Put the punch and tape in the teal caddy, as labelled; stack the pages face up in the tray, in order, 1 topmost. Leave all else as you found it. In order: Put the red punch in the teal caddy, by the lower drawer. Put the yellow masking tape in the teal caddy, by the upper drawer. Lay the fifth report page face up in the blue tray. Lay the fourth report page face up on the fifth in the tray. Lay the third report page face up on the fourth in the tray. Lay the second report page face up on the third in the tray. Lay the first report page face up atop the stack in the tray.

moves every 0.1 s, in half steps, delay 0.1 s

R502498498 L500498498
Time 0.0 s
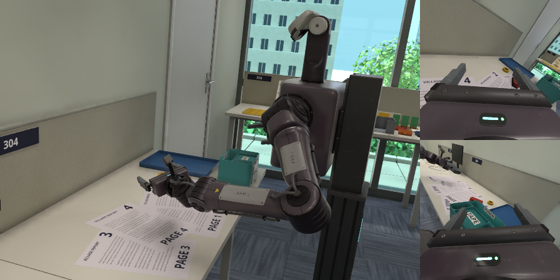C514 R560599691412507453454463581110e659537674 L467607559449507586581470551110e562583455

R502496498 L500496498
R500486498e500488500 L502486498e500488500
R500474498e500476502 L502476498e500476500
R502466498e500466500 L502466498e500466500
R502456498e500460498 L500456498e500460500
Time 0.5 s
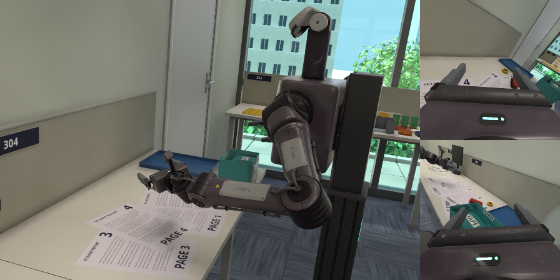C514 R560594691412507453454463581110e659532673 L467602559449507586581470551110e562578455

R502446498e503454496 L500446498e500456498
R501452496e503456496 L503454496e500458498
R501458496e500462498 L503460496e502462500
R500464498e500464502 L500464498e500464502
R502462498e500462502 L500462500e500460502
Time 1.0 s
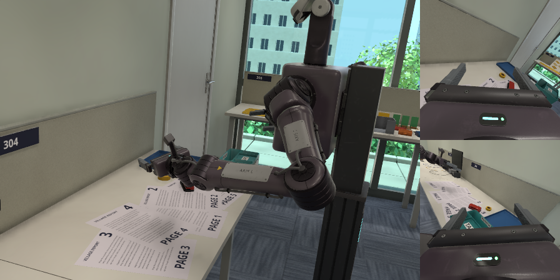C514 R560582691412507453454463581110e659520673 L467590559449507586581470551110e562567455

R502456498e500458500 L502456498e500456500
R500454498e500456500 L503454496e500456498
R501458496e500460502 L502460498e500460500
R500460498e500460502 L500460498e500460502
R502456498e500458500 L500456498e500458500
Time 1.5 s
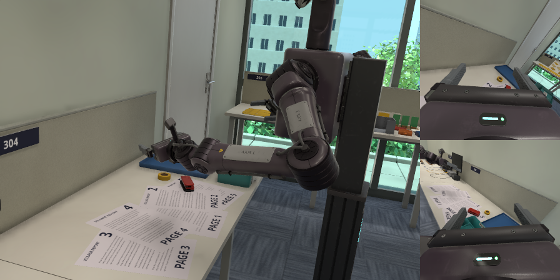C514 R560570691412507453454463581110e659509673 L467578559449507586581470551110e562555455

R502456498e500458500 L502458498e500458500
R502458498e500458500 L502458498e500458500
R500456498e500458500 L501456496e500458500
R501456496e500458500 L501458496e500460500
R503460496e500460500 L502462498e500460500
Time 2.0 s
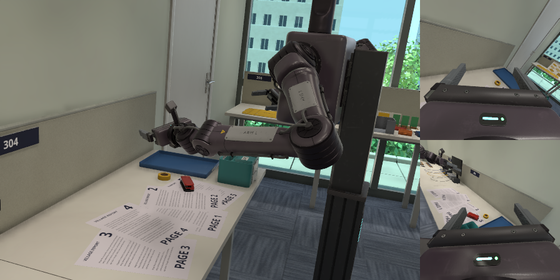C514 R560559691412507453454463581110e659497673 L467566559449507586581470551110e562544454

R502464498e497462504 L502464498e500460500
R500472498e495468507 L502472498e498464502
R500484498e497480504 L500484498e500478502
hold
hold
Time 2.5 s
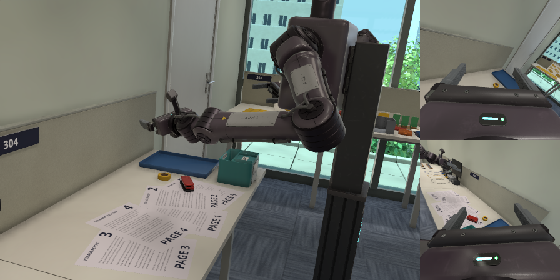C514 R560553691412507453454463581110e658490674 L467561559449507586581471551110e562536455

hold
L502496498
hold
B499500503
B496499514
B492498530
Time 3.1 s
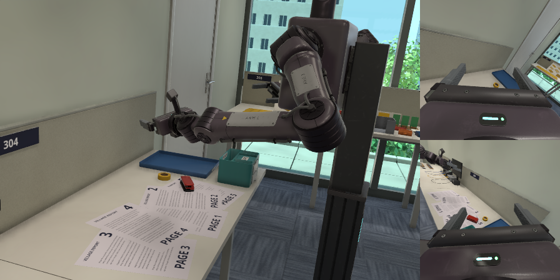C514 R558553690413507451452463579110e657490674 L468561555447507584579470553110e565537454

B488497547
B485496558
B484495564
R502498498 B484495563
B485496557
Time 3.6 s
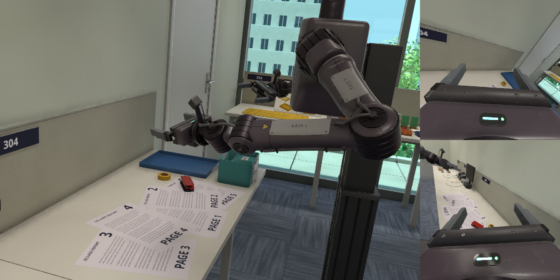C514 R541553678425507434437463568110e641490684 L481560528431507572567470568110e597536449

B488497546
B492498531
B497499514
hold
hold
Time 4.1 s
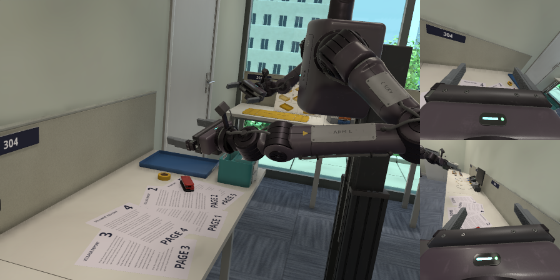C514 R534553672432507427430463561110e632490687 L489560516424507564560471574110e613537449

hold
hold
hold
R485526485505508485500
R463558471512516470500
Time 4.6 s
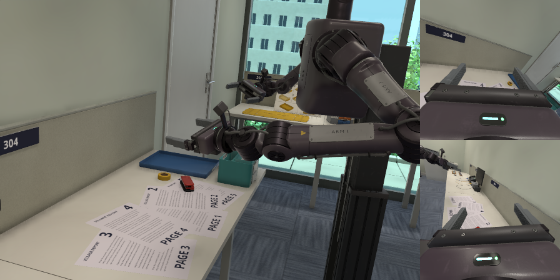C514 R532555671431511429430465563110e631489688 L489560517424507564560471574110e612537449

R452576461516520460500
R451582458516522456500
R455584459516524456500e471506513
R458582462516524456500
R458580464516522456500
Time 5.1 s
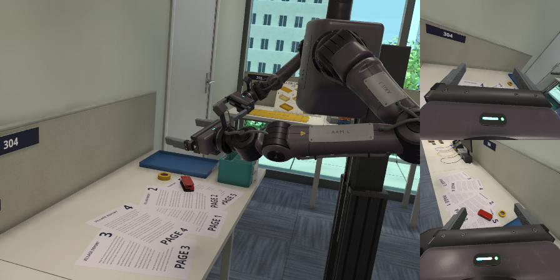C514 R518580659431552450435485574110e621487692 L488560516424507564560470574110e612537449

R458582464516522456500
R456582463517524454500
R458580464519524455500
R460578464518524457500
R460578462516524456500
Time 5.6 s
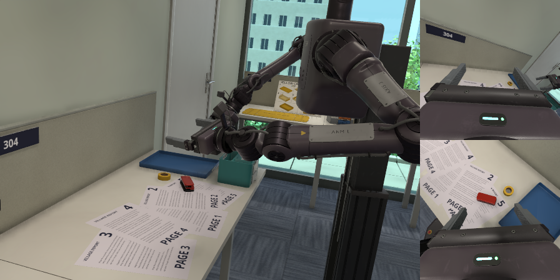C514 R507601650449581471447496585110e600504697 L488560516424507564560470574110e612537449

R460578462516522456500
R462576462519522455500e356576463
R462574462519522455500e350568441
R463572460516522456500e356562420
R471566462514520460500e375552409
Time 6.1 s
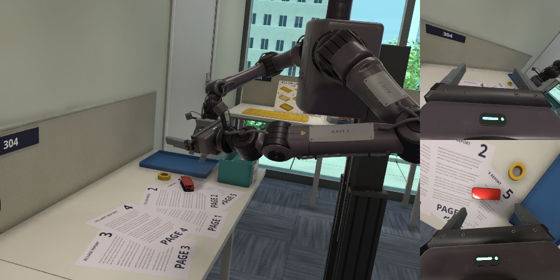C514 R495622640483598493466501594110e562524684 L488560516424507564560470574110e613536449

R476554467513518466500
R488532479510510479500
R498510491503504493500
R504502501
hold
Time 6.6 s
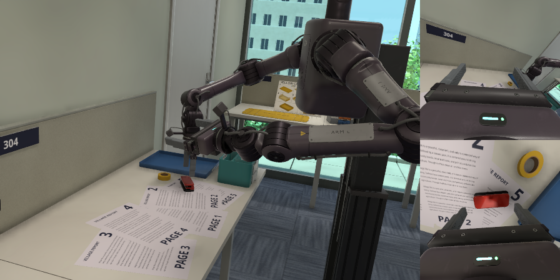C514 R491630634500600500475500597110e548530671 L488560516424507564560470574110e613536449

hold
hold
R500514502
R501530504
R501538504
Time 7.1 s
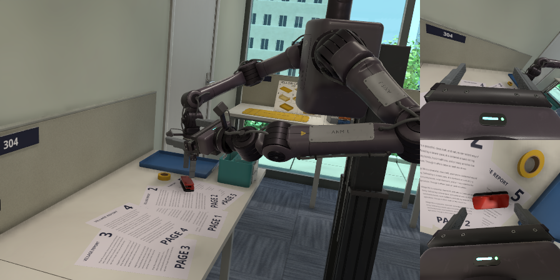C514 R491634635500600500475500597110e548531670 L488560516424507564560470574110e613536449

R501538504
R502538502
R502534500
R502518500
hold
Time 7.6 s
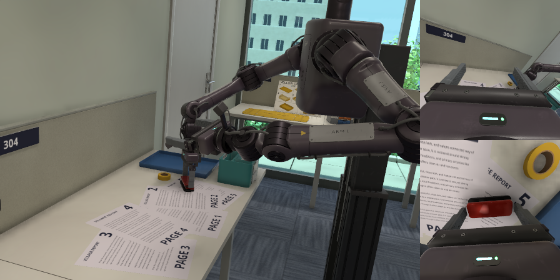C514 R491643635500600500475500597110e547535666 L488560516424507564560470574110e613536449

hold
R502498500502502500460
R502500500500502500460
R500500500500500500460
R502498502
hold
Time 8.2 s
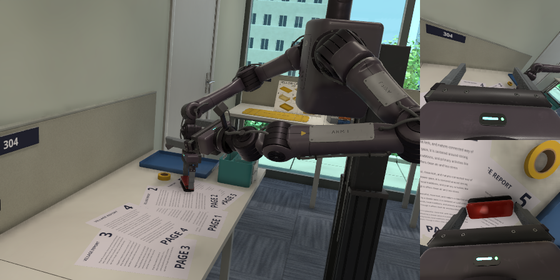C514 R491643635500600500475500597109e547535666 L488560516424507564560470574110e613536449

R502498500500500500460
R502496500500500500490
R502478500500500500490
R502456500500500502490
R502438500
